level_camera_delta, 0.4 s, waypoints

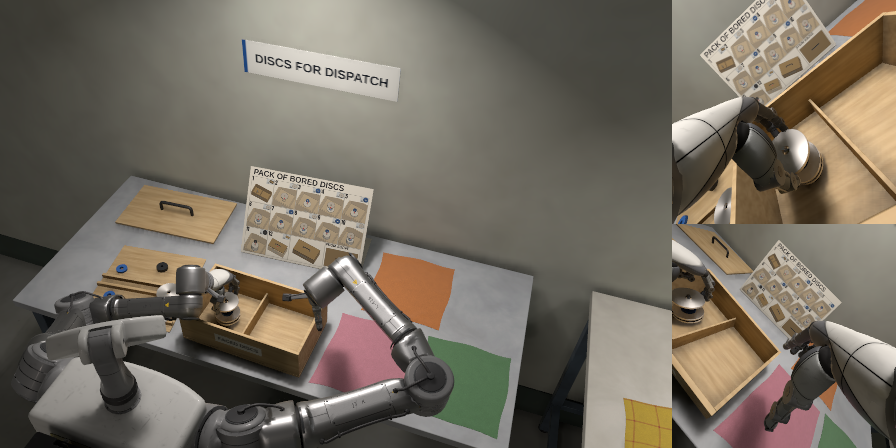R -22 1307 1075, 0 100 0, 3 0 100, 104, tips 9 -10 133, 25 112 135, 6 113 135, -11 113 131. L -300 1443 1210, 1 100 3, -40 3 -92, 68, tips 12 -8 134, 26 -92 136, 6 -92 135, -11 -47 60. Base. Camera 1539, 1 68 73, 100 -2 0

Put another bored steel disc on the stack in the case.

R500500500 L500510500500500500485t499485499i499507500m500508499r500500500 B500500500
